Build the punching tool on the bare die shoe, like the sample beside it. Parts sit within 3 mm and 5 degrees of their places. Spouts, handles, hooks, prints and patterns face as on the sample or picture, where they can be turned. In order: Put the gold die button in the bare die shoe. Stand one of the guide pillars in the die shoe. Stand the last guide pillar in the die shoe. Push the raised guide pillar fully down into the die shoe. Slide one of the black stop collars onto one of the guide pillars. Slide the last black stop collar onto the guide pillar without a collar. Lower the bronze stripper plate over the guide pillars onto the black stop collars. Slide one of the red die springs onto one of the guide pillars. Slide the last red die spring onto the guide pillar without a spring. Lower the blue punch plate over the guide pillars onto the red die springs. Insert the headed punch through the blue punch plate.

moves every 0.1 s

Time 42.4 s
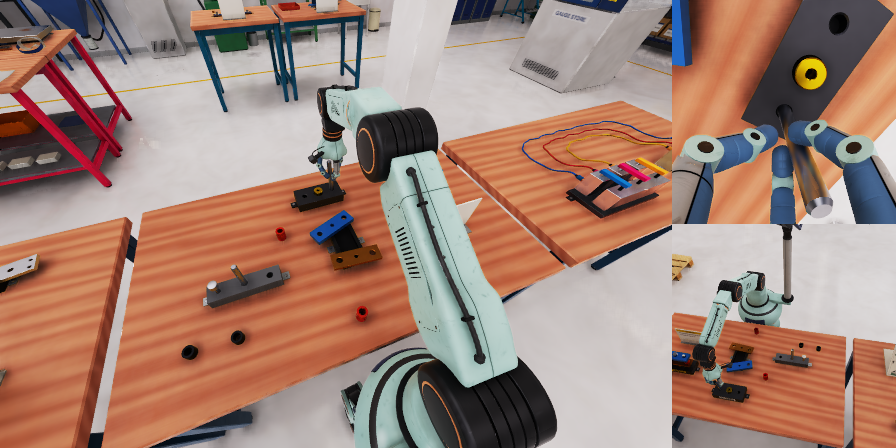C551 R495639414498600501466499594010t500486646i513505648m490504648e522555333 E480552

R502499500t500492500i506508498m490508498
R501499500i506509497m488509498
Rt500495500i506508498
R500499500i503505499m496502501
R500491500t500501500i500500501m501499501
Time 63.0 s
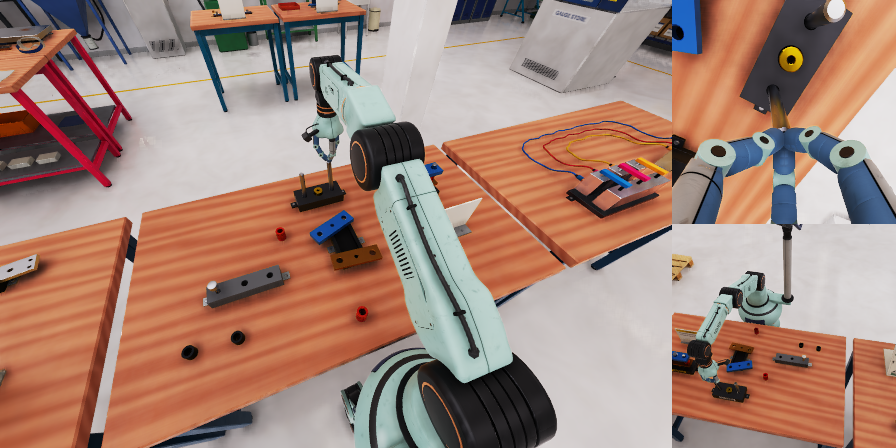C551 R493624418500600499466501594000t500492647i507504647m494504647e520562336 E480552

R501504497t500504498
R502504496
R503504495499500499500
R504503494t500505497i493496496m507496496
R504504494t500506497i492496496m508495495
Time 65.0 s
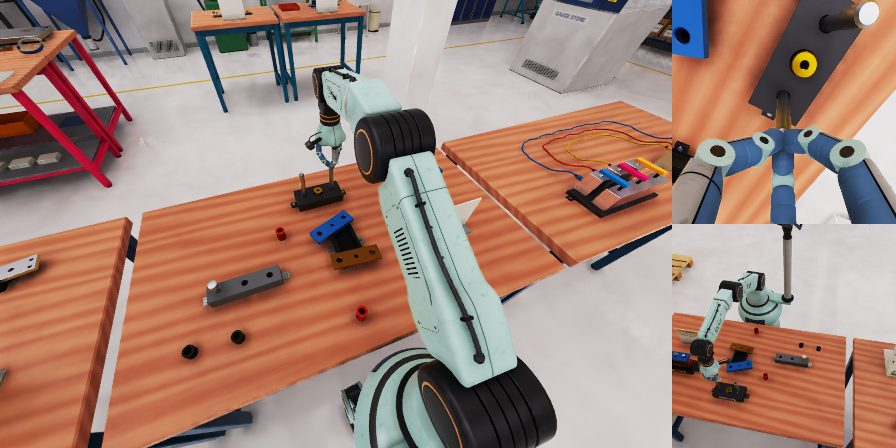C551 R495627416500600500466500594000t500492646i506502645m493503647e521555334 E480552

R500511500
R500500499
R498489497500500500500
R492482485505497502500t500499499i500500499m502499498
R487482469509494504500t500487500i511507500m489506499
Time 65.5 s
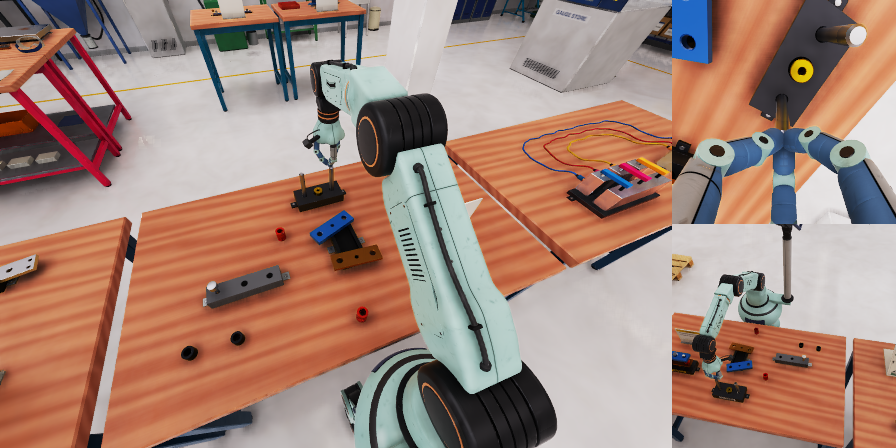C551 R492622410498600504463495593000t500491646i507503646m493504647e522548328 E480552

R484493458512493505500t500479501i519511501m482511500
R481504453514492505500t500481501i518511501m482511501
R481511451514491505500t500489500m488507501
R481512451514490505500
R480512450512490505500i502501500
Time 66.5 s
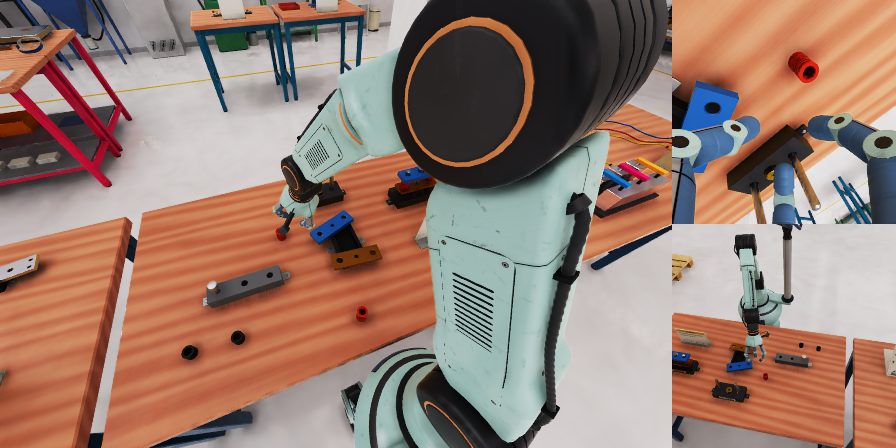C551 R469631359477592533439460568043t500470647i526515647m474515647e524514288 E480552

R479512452496490498500
R479512452496490498500
R478511452496490498500
R478511453496490498500
R478511452496490498500
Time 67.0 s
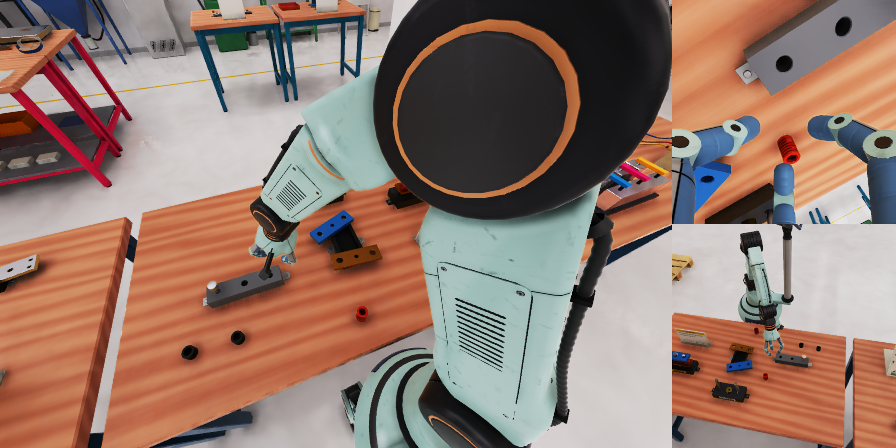C551 R457637332476594523425467557043t500470647i526515647m474515647e520513282 E480552

R478511452497490498500
R478511453497490498500
R478511453496491498500
R478511452496491499500
R478511452497490499500
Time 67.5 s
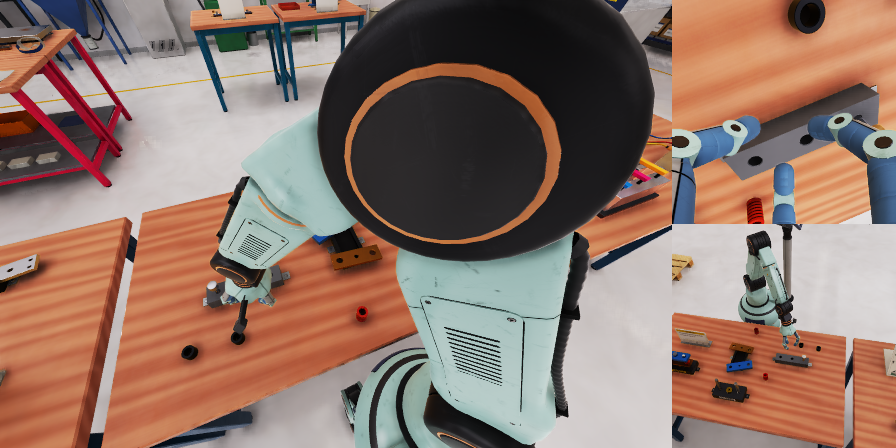C551 R445643306476596514415473545043t500470647i526515647m474515647e513514277 E480552

R479511454498490499500
R480510457498491499500
R484508466498493499500
R489506476498495500500
R495503488
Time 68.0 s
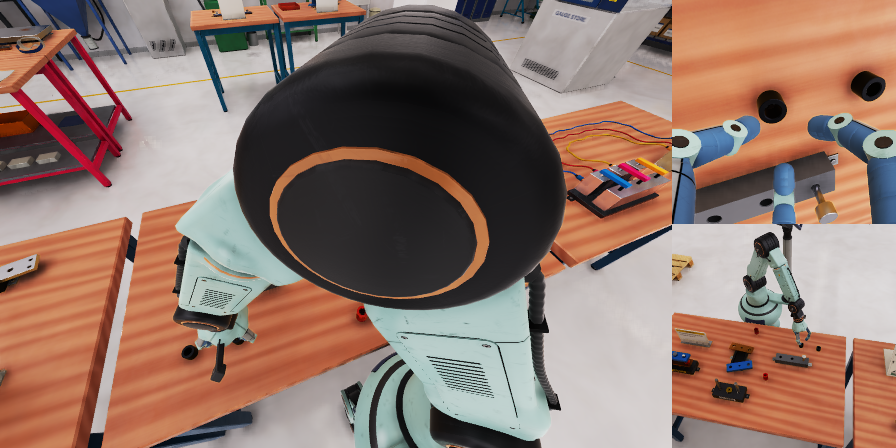C551 R437647287476597508409475533043t500470647i526515647m474515647e505517272 E480552

R499500497499499500500
R500500500
hold
R500501500
R501506500500500498500
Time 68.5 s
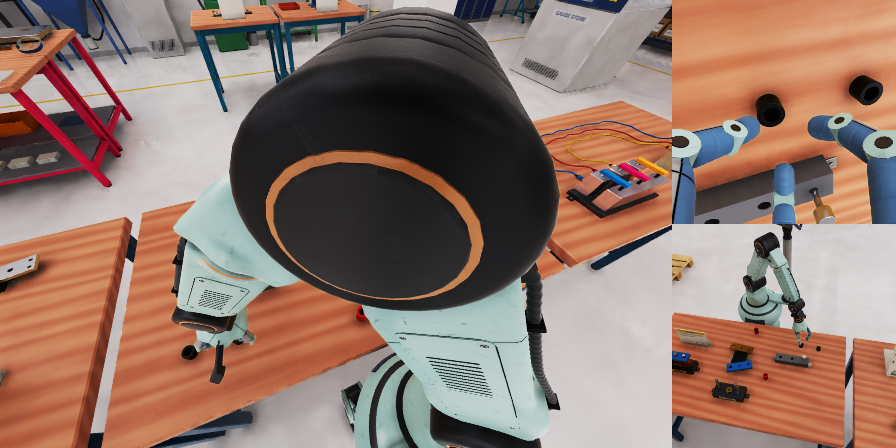C551 R437647287477597507409476533043t500470647i526515647m474515647e504517272 E480552

R501513500499500496500
R501520500498500495500
R501523500498500495500
R501519499499500496500
R500514500499500497500t500505500i496498500m505497500
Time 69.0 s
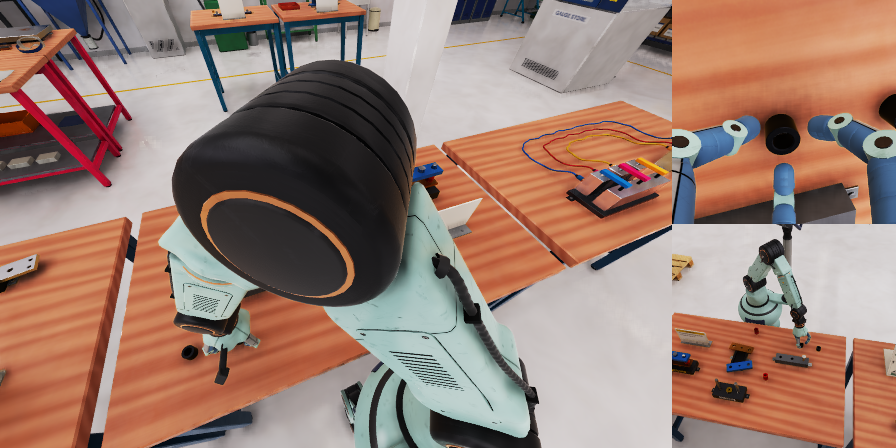C551 R438658287485599505407484534043t500470647i526515647m474515647e496522275 E480552

R500508500t500512500i490494500m511494500
R500504500t500512500i490494500m511494500
Rt500502499i497498499m504498498
Rt500506497i492495496m509494495
R500500500t500510495i486492493m514491492
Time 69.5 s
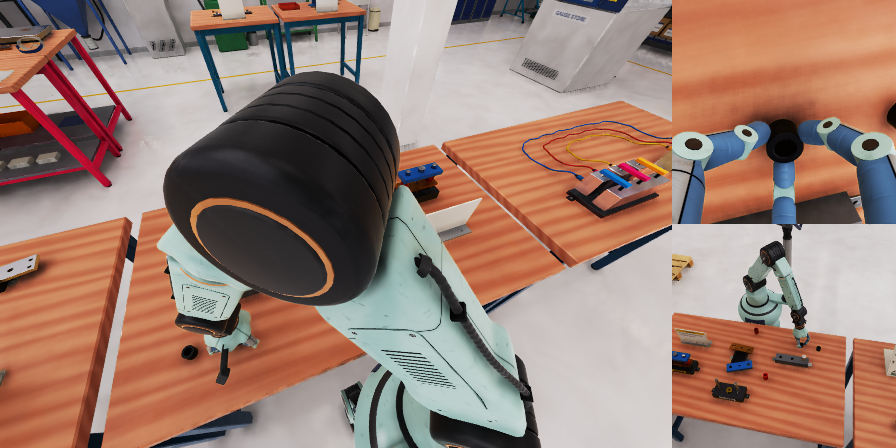C551 R438659287486599504407485534024t500480646i518510646m483510646e494524275 E480552

Rt500511495i486492493m514492493
Rt500511495
hold
Rm514492493
R500498500
R500495500
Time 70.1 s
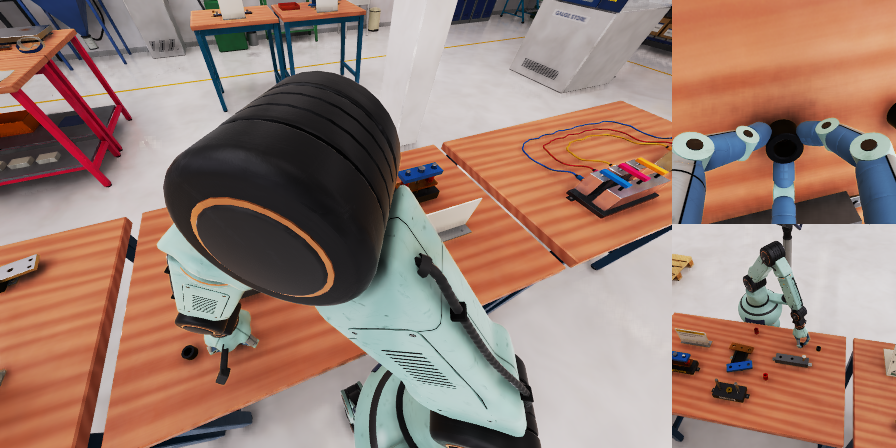C551 R438659287486599504407485534023t500480646i517509646m483509646e494524275 E480552

R500490500
R500486500
R500481500
R500478500t500512495i484492492m515491492
R500480500t500514493i482491490m517490490
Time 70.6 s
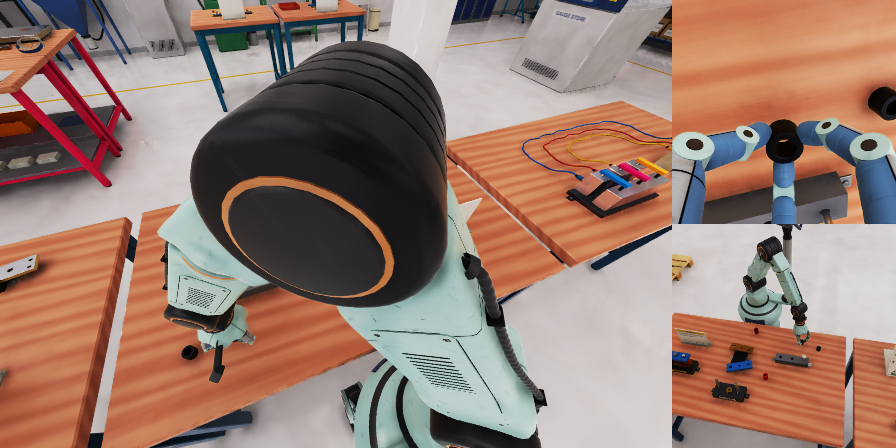C551 R438650287486599504407485534023t500481646i517510646m483509646e500520274 E480552

R500486500t500515493i482490490m518489490
R500493500
hold
hold
R505497511501502502500
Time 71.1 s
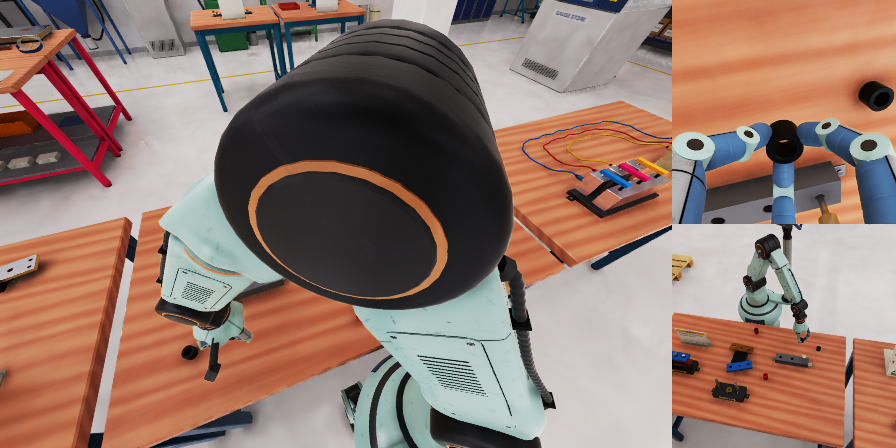C551 R438647287486599504407485534022t500481646i517510646m483509646e502518273 E480552

R511494523503505505500
R517492535504507507500
R521491543504509507500
R522490546503510505500
R522489549503510503500
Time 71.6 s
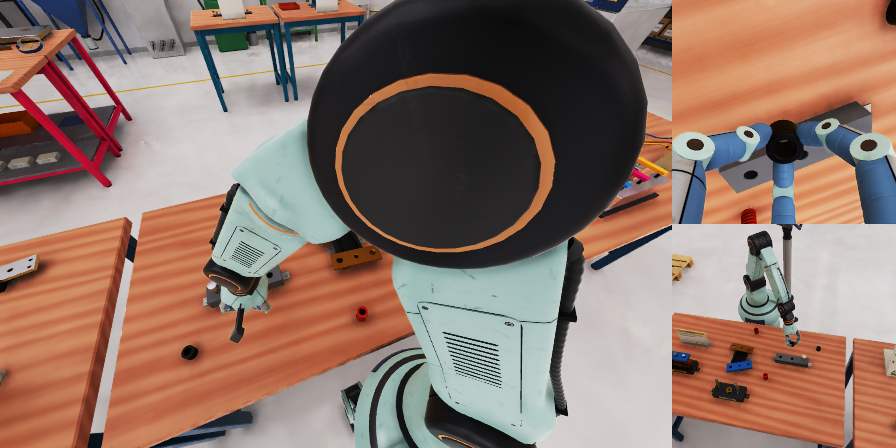C551 R445643304477597512414474543022t500481646i517510646m483509646e513514277 E480552

R521489549504510502500
R521489548504510502500
R521489548503510502500
R522488549503510502500
R522489549504510501500
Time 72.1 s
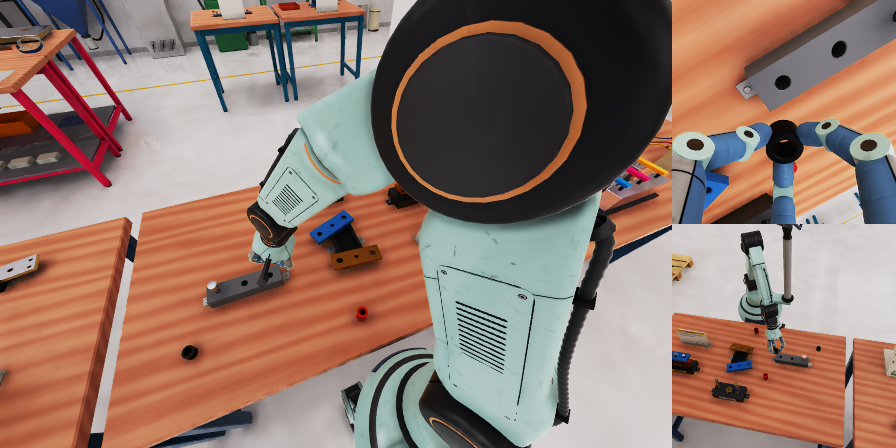C551 R458636334475594522426467559022t500481646i517510646m483509646e520513282 E480552

R522489549504510501500
R521489548504510502500
R522489549504510502500
R522489549504510502500
R522489549503510501500
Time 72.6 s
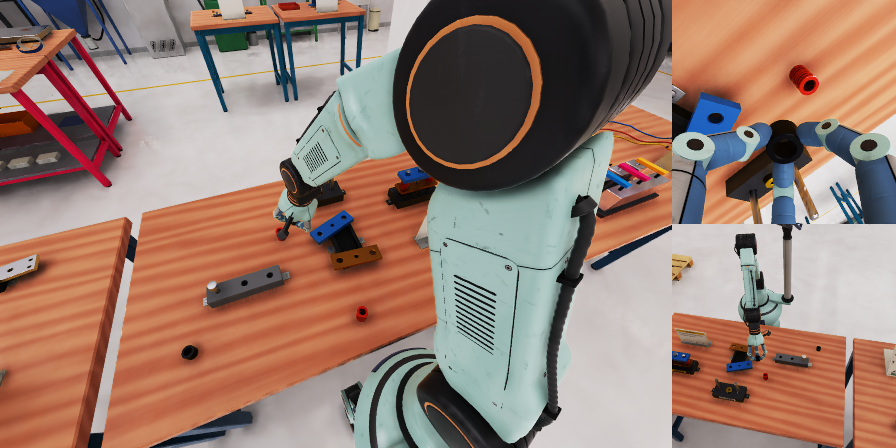C551 R471630361477592533440460569022t500481646i517510646m483509646e524514288 E480552

R521489548502510501500
R521489549501510501500i483489490m519490490
R521489549498510499500
R521489549495509498500
R520489549491509496500
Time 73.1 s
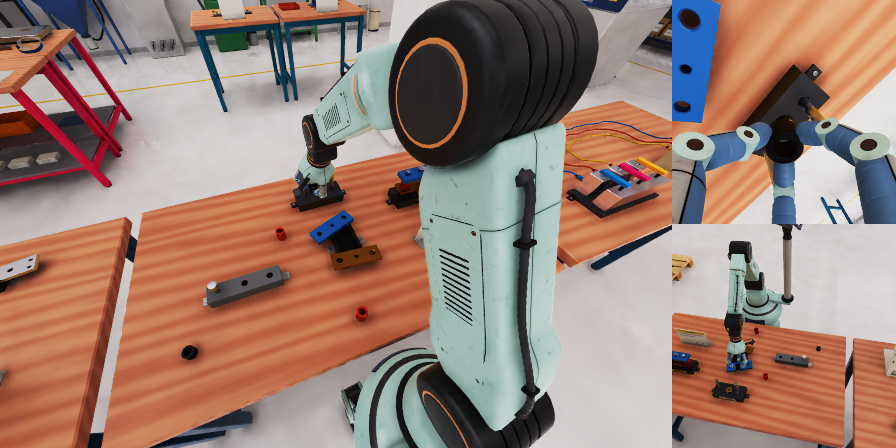C551 R483624388483593533453463580022t500481646i517509646m484509646e525520300 E480552

R520488550487509495500
R519489548486509495500
R517490544487508496500
R513492534490507497500
R509494523493505498500
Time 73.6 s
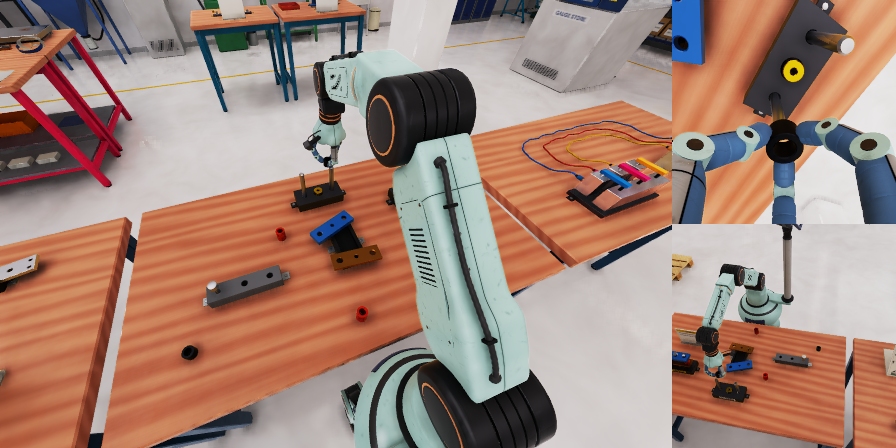C551 R493620411495599511465488593022t500481646i517509646m484509646e524540323 E480552

R504496511497502499500
hold
R500499500
hold
R500501500i482490489m517489490
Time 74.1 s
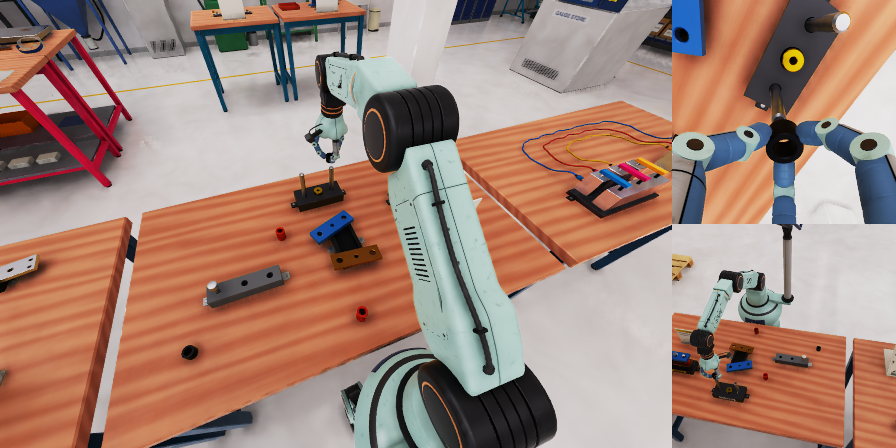C551 R494619414496600508466491594022t500481646i517509646m484509646e523544327 E480552

R501507501499500500500
R502514501498500500500
R502516501
R501514500
R500516499
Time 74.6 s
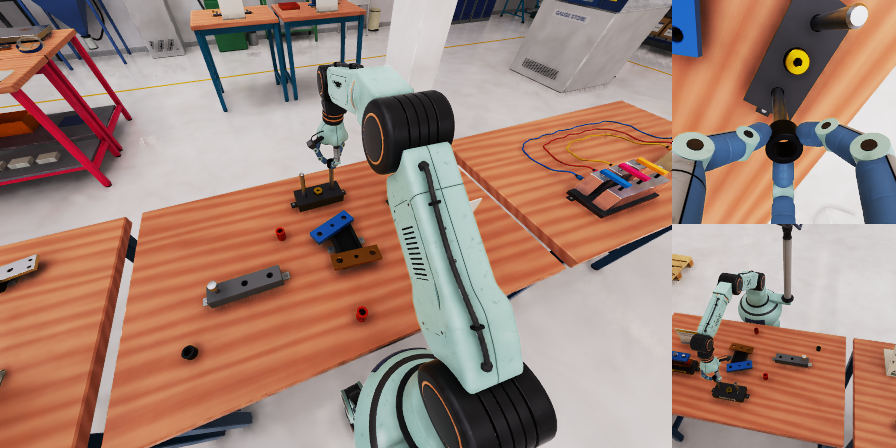C551 R495625414496600506467493594022t500481646i517509645m483509646e523547328 E480552

R500519500
R500527500
R500534500
R500536500
R500534500
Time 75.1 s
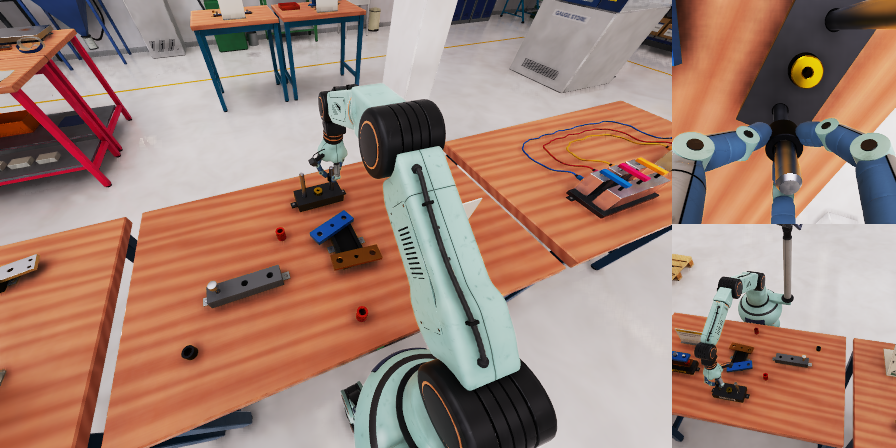C551 R495639414496600506466493594022t500481646i517509645m483509646e523552331 E480552

R500529500
R500523500t500511495i487492493m514492493
R500511500t500504498i495497498m505497498
R500502500t500499500i501500500m499500500
Rt500497500i502502500m497502500
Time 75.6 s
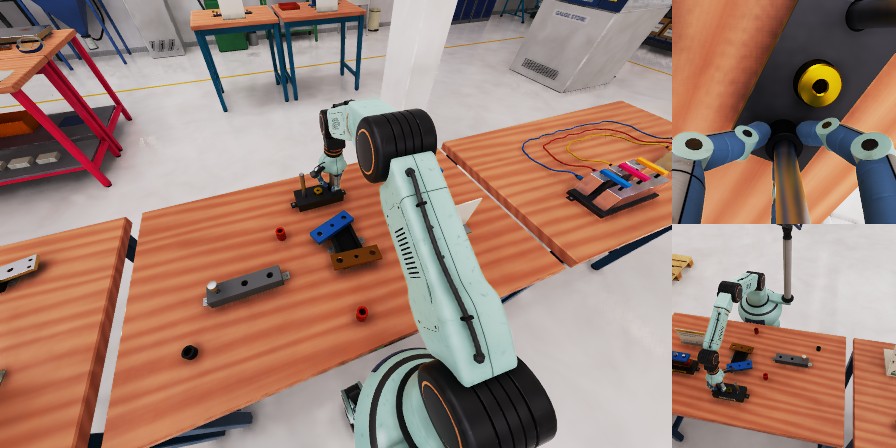C551 R495651414496600506466493594025t500479646i518510646m482509646e522555333 E480552

Rt500495500i504502500m496502500
Rt500494500i505504500m494504500
hold
R500498500i503502501
R500488500m499501500
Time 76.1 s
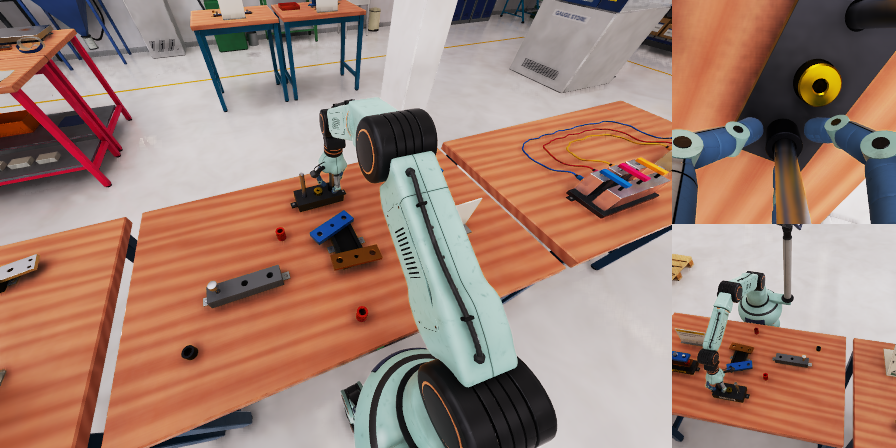C551 R495651414496600506466493594039t500473646i523514646m476513646e522555333 E480552

R500475500
R500461499
R500451499
R498446497
R495450492502498500500t500498500i502501500m498501500
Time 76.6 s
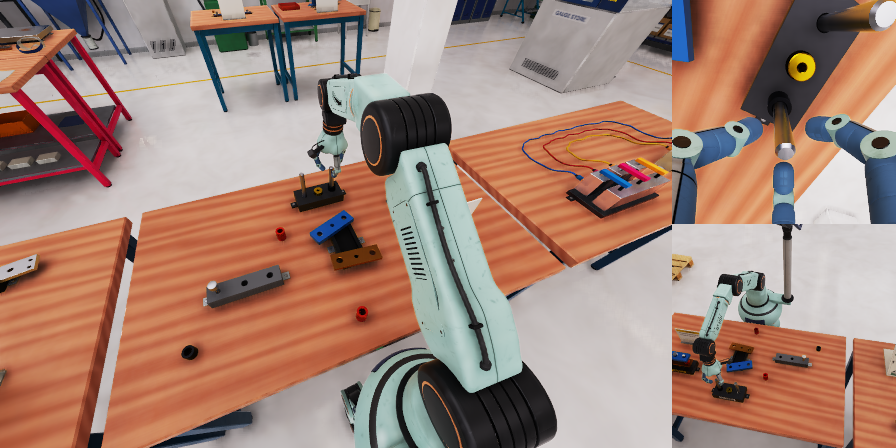C551 R495629414496600507467492594039t500472646i524514647m476514646e523547328 E480552

R486467478508495502500
R478487462513493504500
R474500454515492504500
R473506453515491505500
R473509453513490505500
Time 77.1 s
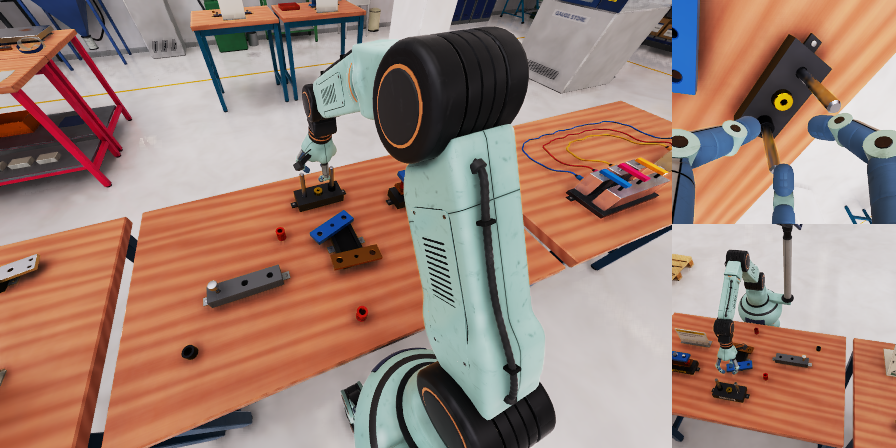C551 R483621396487595529456469584043t500471646i526515647m474515646e524524306 E480552

R473509453510490504500
R472509453506490503500
R472509454503491502500
R472509455500491500500
R472509454499490500500
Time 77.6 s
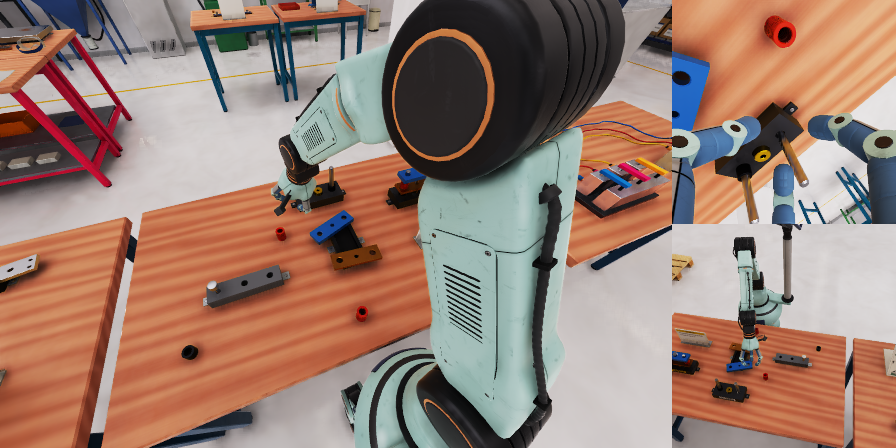C551 R467626370477590536443457571044t500470646i526515647m474515646e523516291 E480552

R471509453499489500500
R471508454498490500500
R471508454497490500500
R472508455498490500500
R471509454498490500500
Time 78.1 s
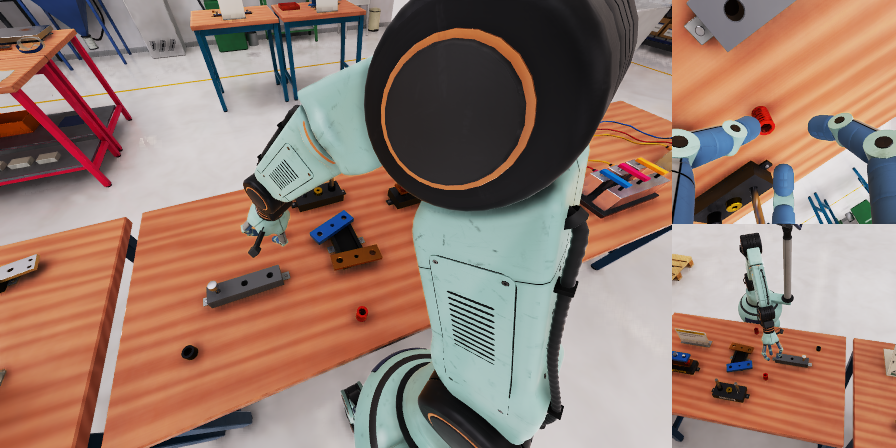C551 R452630347471591529432459561044t500470646i526515647m474515646e519514284 E480552

R471509454498490500500
R471509454498490499500
R471508454498490499500
R471508454497489500500
R471508454497490500500
